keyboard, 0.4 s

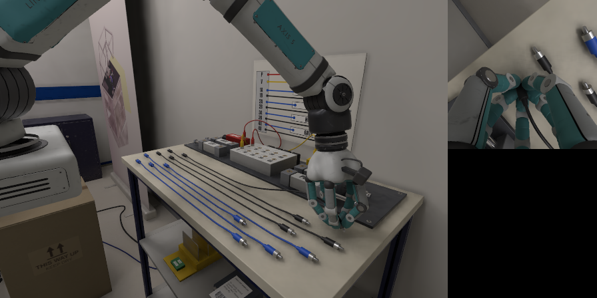R 232 289 424, 13 98 -16, -61 21 76, 12, tips 0 -18 145, 12 -4 147, 7 9 146, -7 10 146, -12 -4 147. Base. Camera 324, 0 30 95, 100 1 0

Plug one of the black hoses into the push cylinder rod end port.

> a3 r10 w4 x12 thumb 0 2 -1 index -4 1 -3 middle -1 -2 -2 ring 2 -2 -2 little 4 1 -2
